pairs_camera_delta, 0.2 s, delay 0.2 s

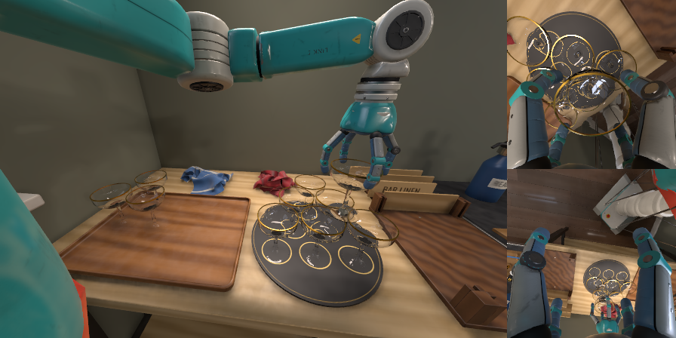R 282 -47 -44, 0 91 42, -74 -28 61, 126, tips 0 -73 123, 72 0 123, 0 72 123, -72 0 123. L 204 -1 341, 0 91 43, 100 4 -8, 98, tips 0 56 124, 55 0 124, 0 -55 124, -56 0 123. Head 42 25. Camera 378, 0 -91 -42

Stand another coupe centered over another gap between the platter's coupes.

R: position x=+0 y=+0 z=+0 ring ring_x=+0 ring_y=+0 ring_z=+0 | L: position x=-8 y=-31 z=-14 rotation rx=+0.0 ry=+0.3 rz=+0.1 grip=+1 thumb thumb_x=+0 thumb_y=+0 thumb_z=+0 index index_x=+0 index_y=+0 index_z=+0 middle middle_x=+0 middle_y=+0 middle_z=+0 ring ring_x=+0 ring_y=+0 ring_z=+0
